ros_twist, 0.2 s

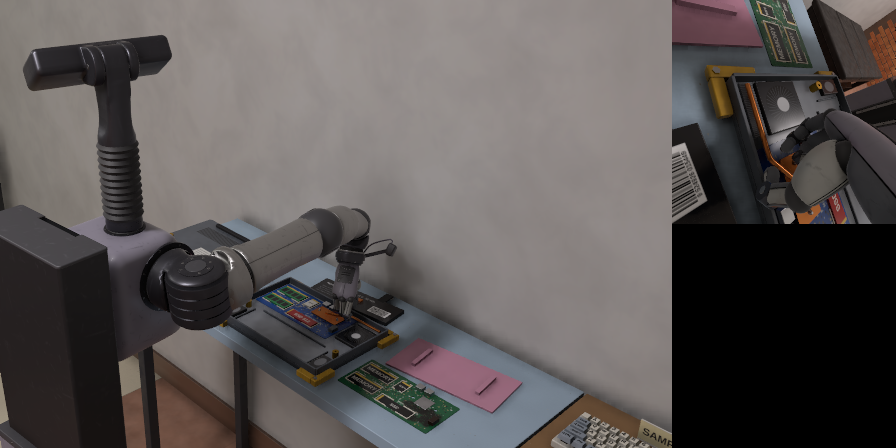R 553 -100 30, 18 7 -98, -90 -39 -19, 12, tips 15 20 92, 15 53 91, 6 36 62, -8 34 56. Base. Camera -699 -1060 991, 70 57 -43, 64 -77 3

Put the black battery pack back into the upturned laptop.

twist: {linear: {x: 0.039, y: 0.020, z: 0.010}, angular: {x: -0.15, y: 0.00, z: 1.26}}
gripper: {position: 0.007}
thumb: {thumb_x: 0.000, thumb_y: 0.031, thumb_z: -0.005}
index: {index_x: 0.000, index_y: 0.000, index_z: 0.000}
middle: {middle_x: 0.000, middle_y: 0.000, middle_z: 0.000}
ring: {ring_x: 0.000, ring_y: 0.000, ring_z: 0.000}
cmd_vel: {linear: {x: 0.000, y: 0.000}, angular: {z: 0.00}}
